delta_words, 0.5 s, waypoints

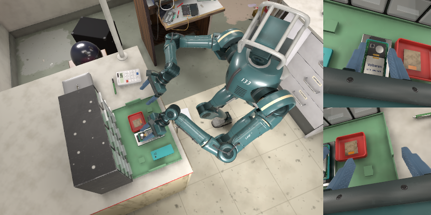R -156 964 566, -70 66 -27, -36 0 93, 90. L -163 1020 369, -72 64 -27, -36 0 93, 43. Base. Camera 1067, -7 89 45, 100 7 0

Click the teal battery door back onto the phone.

R right 0 L right 32 up 23 near 23 tipright 1 open 23 B500500500
